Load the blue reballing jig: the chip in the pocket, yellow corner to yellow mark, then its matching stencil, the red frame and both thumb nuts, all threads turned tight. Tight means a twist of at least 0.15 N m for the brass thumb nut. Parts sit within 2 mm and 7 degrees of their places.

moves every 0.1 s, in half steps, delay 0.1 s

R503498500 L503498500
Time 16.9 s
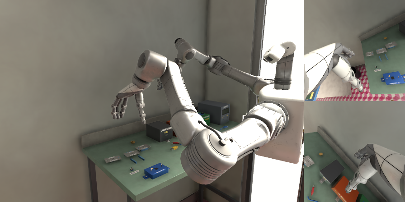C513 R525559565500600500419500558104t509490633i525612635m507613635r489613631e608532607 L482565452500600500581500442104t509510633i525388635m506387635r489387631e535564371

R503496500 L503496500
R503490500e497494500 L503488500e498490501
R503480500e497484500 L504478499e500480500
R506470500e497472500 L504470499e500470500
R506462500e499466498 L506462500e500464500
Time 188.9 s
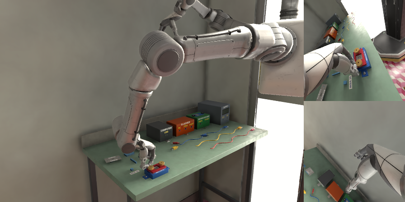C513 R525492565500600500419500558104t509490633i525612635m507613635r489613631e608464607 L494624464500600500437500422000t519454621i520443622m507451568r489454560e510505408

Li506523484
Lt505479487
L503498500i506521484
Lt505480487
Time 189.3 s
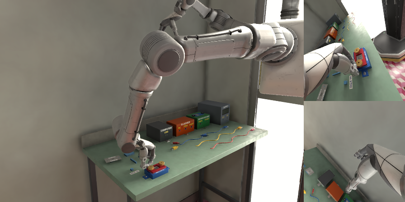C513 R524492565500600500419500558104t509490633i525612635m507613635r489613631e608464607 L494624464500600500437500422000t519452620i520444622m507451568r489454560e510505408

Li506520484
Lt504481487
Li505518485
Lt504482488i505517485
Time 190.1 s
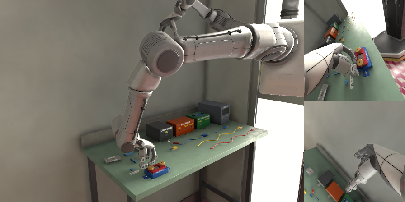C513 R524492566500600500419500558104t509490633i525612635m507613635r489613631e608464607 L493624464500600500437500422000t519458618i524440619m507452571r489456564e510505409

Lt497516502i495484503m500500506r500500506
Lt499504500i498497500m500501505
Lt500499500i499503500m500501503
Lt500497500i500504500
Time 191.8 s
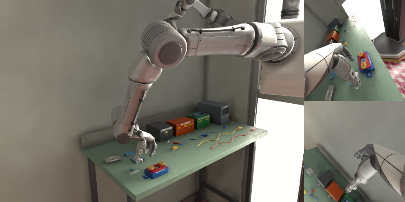C513 R525492565500600500419500558104t509490633i525612635m507613635r489613631e608464607 L493613464500600500435500424027t515479622i516419624m507453580r489456571e511498405

L492430506e507472489
L495448504e505488490
L497468503
hold
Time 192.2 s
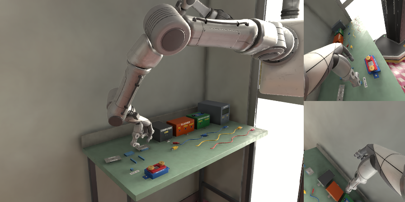C513 R525491565500600500419500558104t509490633i525612635m507613635r489613631e608464607 L490598466500600500435500424027t515480622i516419624m507453580r489456571e513490402

hold
L504498502
hold
hold
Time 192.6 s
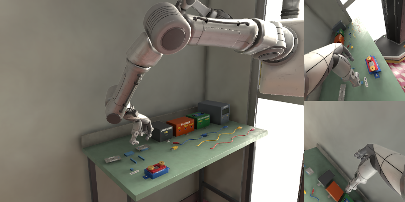C513 R524492565500600500419500558104t509490633i525612635m507613635r489613631e608464607 L490596466500600500435500424027t515480622i516419624m507453580r489456571e513489401

hold
hold
hold
hold
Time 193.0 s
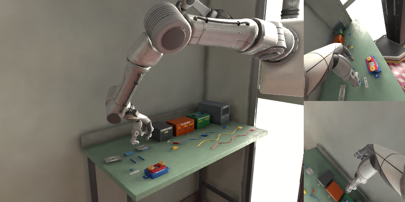C513 R525492565500600500419500558104t509490633i525612635m507613635r489613631e608464607 L490596466500600500435500424027t515480622i516419624m507453580r489456571e513489401

hold
hold
hold
hold
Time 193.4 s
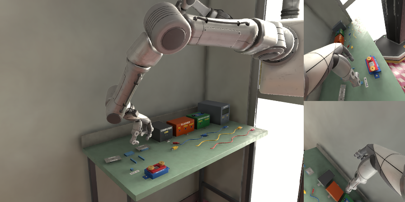C513 R525492565500600500419500558104t509490633i525612635m507613635r489613631e608464607 L490596466500600500435500424027t515480622i516419624m507453580r489456571e513489401

done
